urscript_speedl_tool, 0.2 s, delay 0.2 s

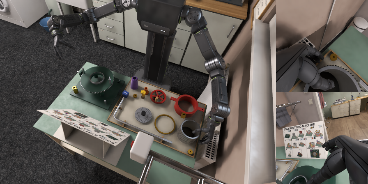R -388 701 727, 72 57 -39, -48 0 -88, 81, tips 13 -10 103, 18 89 104, 3 90 105, -11 90 102, -24 88 86. L 367 894 294, -74 67 -9, -53 -49 70, 56, tips 12 -5 105, 18 -73 106, 3 -74 105, -10 -74 102, -24 -76 91. Base. Camera 981, 3 83 55, 100 -4 0

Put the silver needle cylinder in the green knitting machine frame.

speedl(in_tool([0.000, 0.000, 0.000, 0.00, 0.00, 0.00]), a=5) # right
rq_move(0) # right
set_thumb([0.000, 0.000, 0.000]) # right
set_index([0.000, 0.000, 0.000]) # right
set_middle([0.000, 0.000, 0.000]) # right
set_ring([0.000, 0.000, 0.000]) # right
set_little([0.000, 0.000, 0.000]) # right
speedl(in_tool([-0.005, -0.005, 0.005, 0.00, 0.00, 0.00]), a=5) # left
rq_move(78) # left
set_thumb([0.000, 0.000, 0.000]) # left
set_index([0.000, 0.000, 0.000]) # left
set_middle([0.000, 0.000, 0.000]) # left
set_ring([0.000, 0.000, 0.000]) # left
set_little([0.000, 0.000, 0.000]) # left
set_base([0.000, 0.000, 0.00])
